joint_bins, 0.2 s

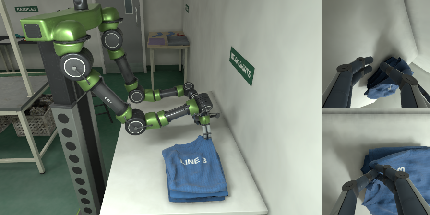R joints -17 29 80 30 -95 99, 641 -19 160, 19 -11 -97, 17 -97 15, 0, tips 0 -5 145, 12 6 147, -12 5 148. L joints 15 11 86 67 -72 117, 610 184 117, 20 -50 -84, 64 -59 50, 15, tips 0 16 145, 12 -15 147, -12 -16 147. Torso joints 686. Base. Camera 571 -1082 927, -14 86 -49, 99 15 -3

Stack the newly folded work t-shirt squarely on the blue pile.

122 137 106 117 136 129 0 128 128 128 128 128 128 128 128 128 128 128 128 128 128 128 31 128 128 128 128 128 128 128 128 128 128 128 128 128
